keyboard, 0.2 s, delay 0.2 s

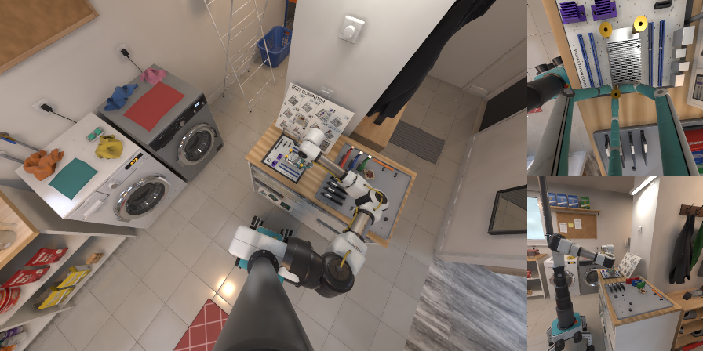R 226 983 447, 0 100 0, 96 0 30, 19, tips 0 -15 199, 15 8 200, -14 8 200. Base. Camera 1063, 0 93 36, 100 0 0

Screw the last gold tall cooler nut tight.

> d1 w1 q24 z11 thumb 0 -1 0 middle 1 0 1
